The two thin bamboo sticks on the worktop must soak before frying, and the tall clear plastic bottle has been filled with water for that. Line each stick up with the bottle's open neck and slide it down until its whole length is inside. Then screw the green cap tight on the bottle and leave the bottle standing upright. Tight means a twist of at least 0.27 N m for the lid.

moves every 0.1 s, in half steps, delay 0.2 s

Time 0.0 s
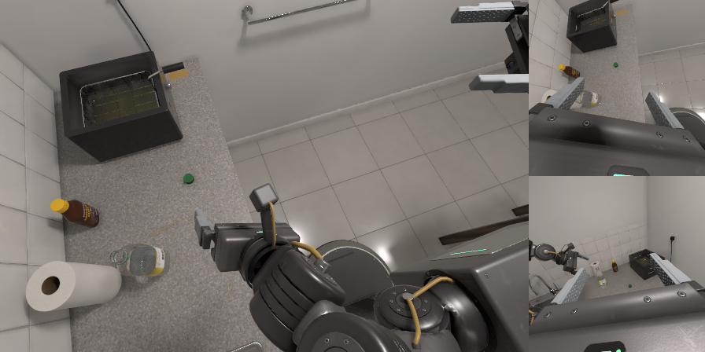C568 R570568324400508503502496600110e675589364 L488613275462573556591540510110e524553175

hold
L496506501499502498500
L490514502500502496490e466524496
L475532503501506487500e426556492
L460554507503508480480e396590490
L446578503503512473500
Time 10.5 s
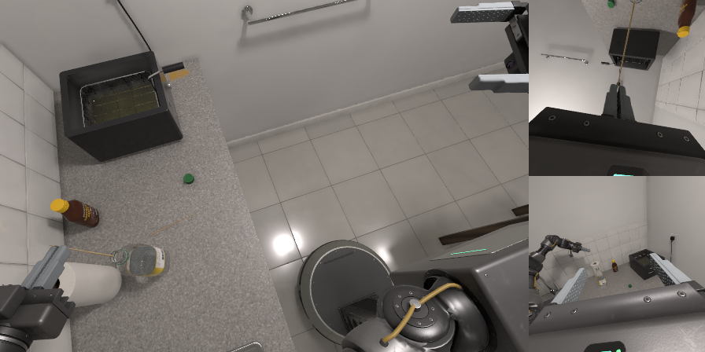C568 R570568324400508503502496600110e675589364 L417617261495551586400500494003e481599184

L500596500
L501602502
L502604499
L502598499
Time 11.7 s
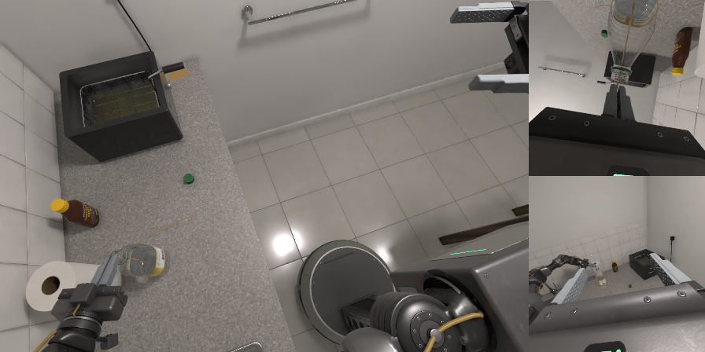C568 R570568324400508503502496600110e675589364 L417657261495551586400500494003e483619177

L500498500
hold
hold
hold
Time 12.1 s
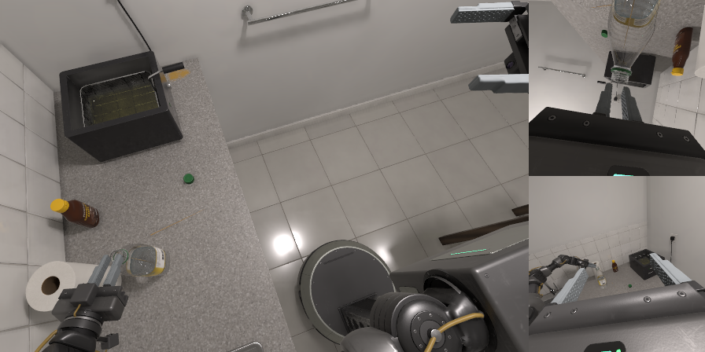C568 R570568324400508503502496600110e675589364 L417657261495551586400500494018e483619177

hold
hold
hold
hold
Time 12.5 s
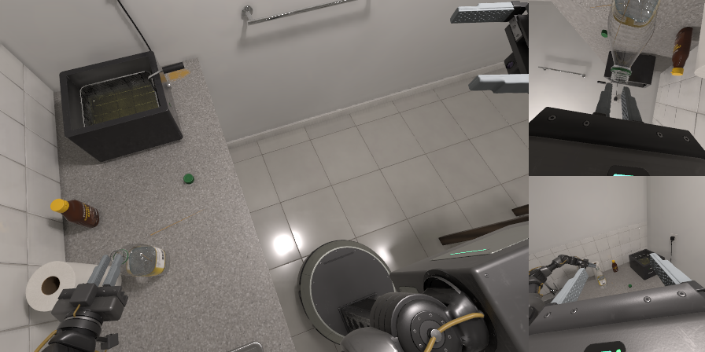C568 R570568324400508503502496600110e675589364 L417657261495551586400500495018e483619177

hold
hold
L502490493
L501480487
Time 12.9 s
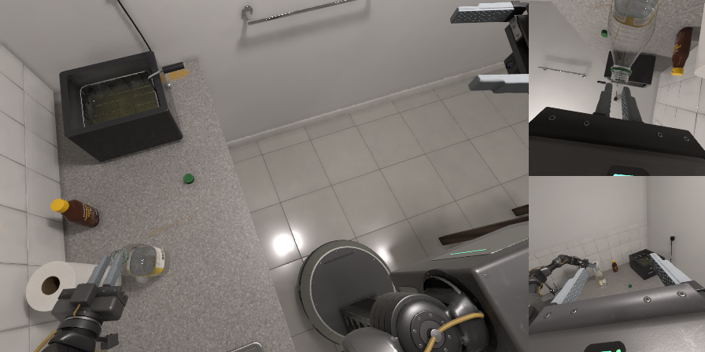C568 R570568324400508503502496600110e675589364 L417657261495551586400500495018e483619177

L505464479500502500500
L513460482499504503500
L526474512500506504500
L539498552498510507503
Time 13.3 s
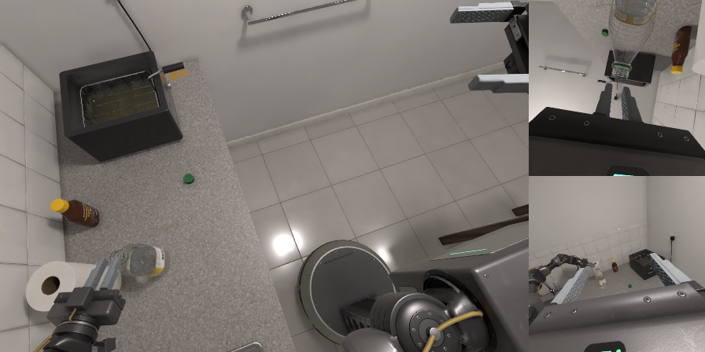C568 R570568324400508503502496600110e675589364 L418653259496551586400500495018e484616176

L549516584499514509500
L554524602497516510504
L558528607496516512500
L559528606494516513500
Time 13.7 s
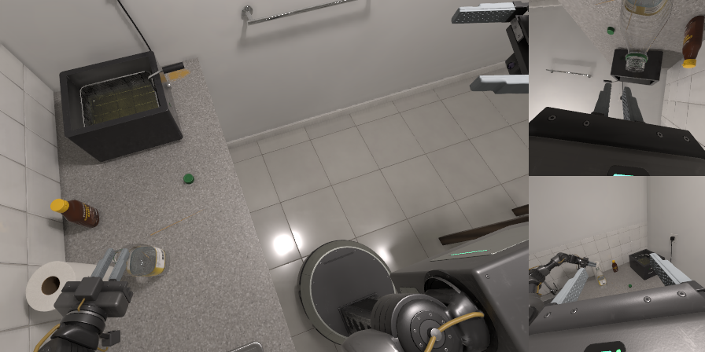C568 R570568324400508503502496600110e675589364 L425652269499551586400495502022e483618178

L561528605491518516500
L561528603484520521504
L558528602476522528500
L555530599470522533500
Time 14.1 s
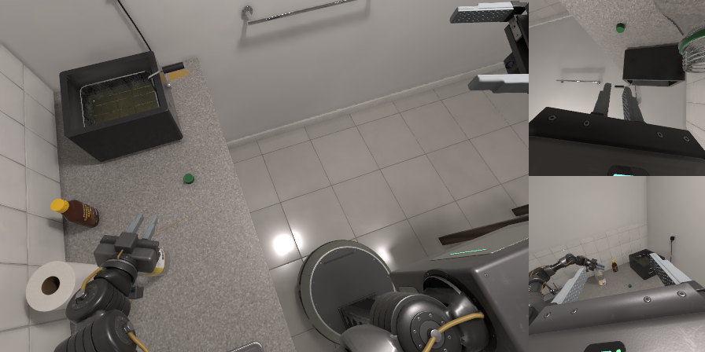C568 R570568324400508503502496600110e675589364 L436658289504556583402486514026e477619186

L549530589466522534500
L542532576462522534504
L533532560460520535500
L526532546458518535500
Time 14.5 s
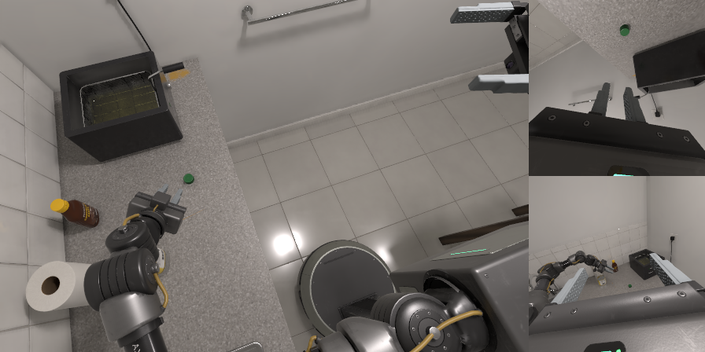C568 R570568324400508503502496600110e675589364 L446664307502572570410471532030e470618205

L518532532457518533500e486492610
L514534525456518532503e492486610
L508538514454516530500e498478608
L503544507454516530500e504476607
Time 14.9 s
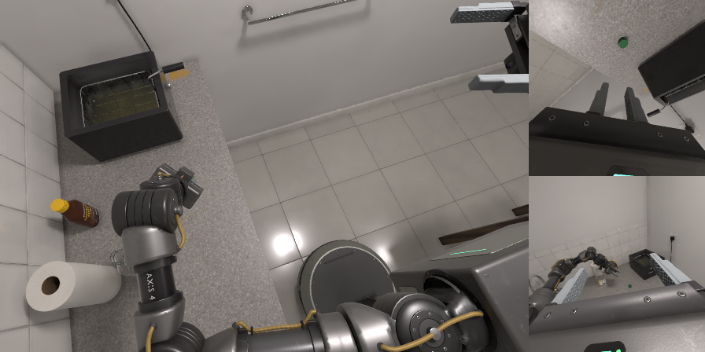C568 R570568324400508503502496600110e675589364 L451670316492587548423464552033e466617226

L499550498453516529500e510464599
L494558489452516527504e514466593
L488566479454514524500e517472584
L485576471455514521500e519488583
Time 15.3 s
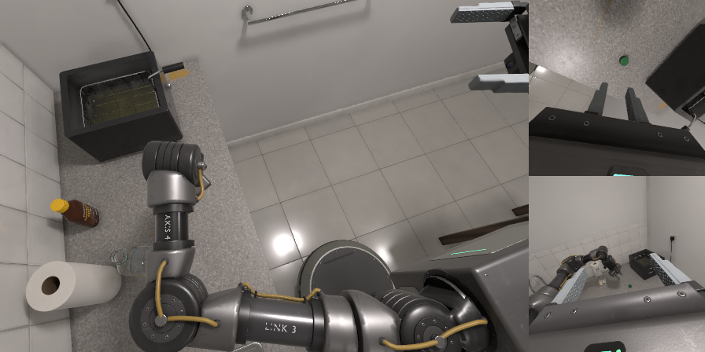C568 R570568324400508503502496600110e675589364 L451679317478595521436469571037e467612245

L481588462457514516500e519492574
L478594459460514513503e521500571
L477594455463512510500e519516561
L479584461469510508500e516534554
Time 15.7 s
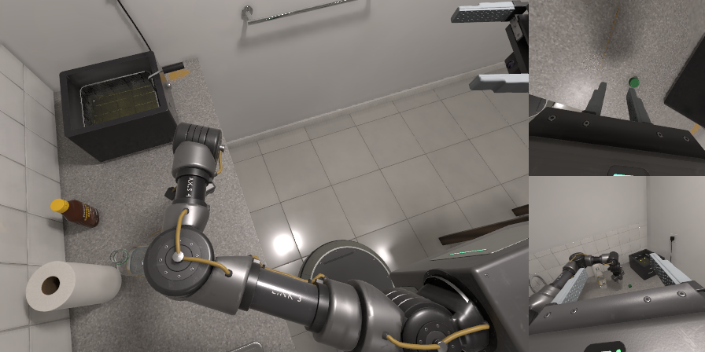C568 R570568324400508503502496600110e675589364 L448694311467594496447485583040e471610260

L485562471479508506500e511532534
L491540482486506503500
L496518491
hold
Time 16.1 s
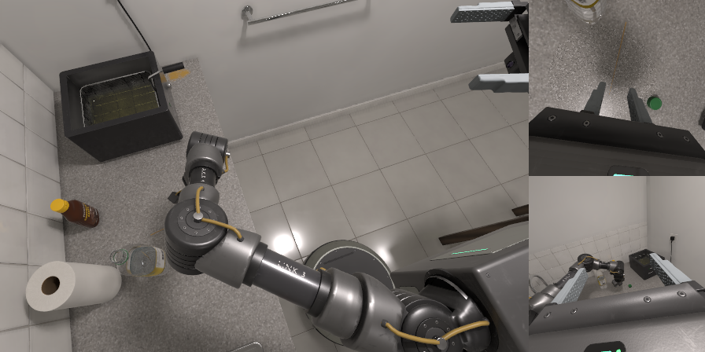C568 R570568325400508503502496600110e675589364 L444709305462590481453499588040e473615267

hold
hold
L500500500
L500506500500500500497
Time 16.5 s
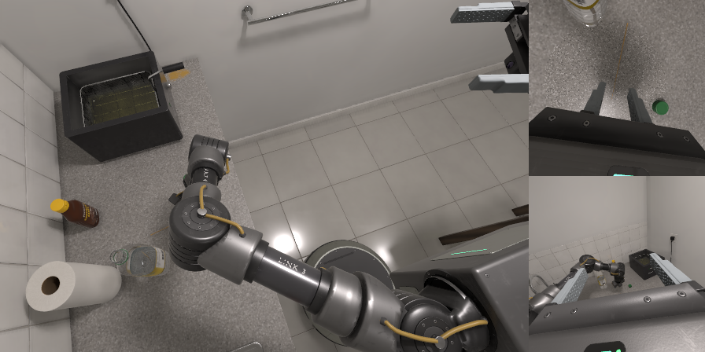C568 R570568324400508503502496600110e675589364 L444710304461590479453500589040e473616268

L500516500
L500536500
L500556500500500500489
L500568500500500500480
